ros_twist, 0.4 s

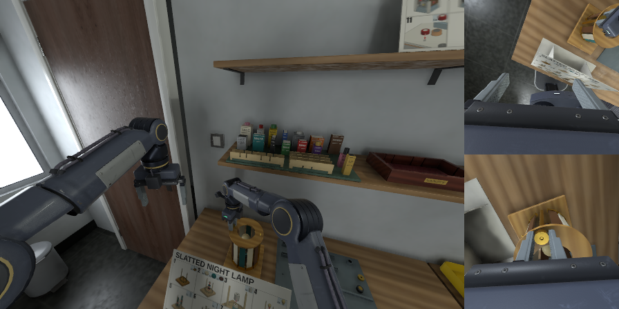R 596 -34 979, 0 0 -100, 82 -57 0, 24. L 457 186 1260, 0 0 -100, 0 -100 0, 110. Base. Camera 66 -4 1592, 91 -5 -41, -5 -100 0

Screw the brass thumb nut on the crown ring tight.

right_twist: {linear: {x: 0.001, y: 0.002, z: 0.000}, angular: {x: 0.00, y: 0.01, z: -2.12}}
right_gripper: {position: 0.015}
left_twist: {linear: {x: 0.000, y: 0.000, z: 0.000}, angular: {x: 0.00, y: 0.00, z: 0.00}}
left_gripper: {position: 0.110}
cmd_vel: {linear: {x: 0.000, y: 0.000}, angular: {z: 0.000}}
